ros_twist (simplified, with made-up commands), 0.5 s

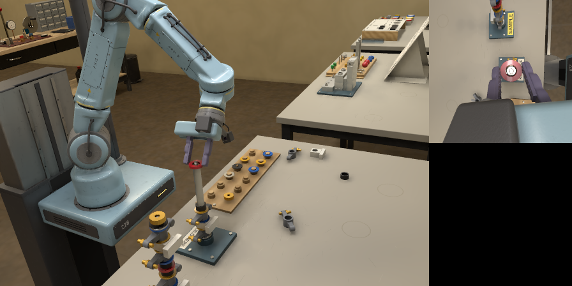R 466 -33 243, 11 -66 -74, -99 -16 0, 33. Base. Camera 911 -698 666, -47 77 -43, 87 49 -9

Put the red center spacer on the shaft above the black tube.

twist: {linear: {x: 0.000, y: 0.000, z: -0.016}, angular: {x: 0.00, y: 0.00, z: 0.00}}
gripper: {position: 0.025}
cmd_vel: {linear: {x: 0.000, y: 0.000}, angular: {z: 0.000}}
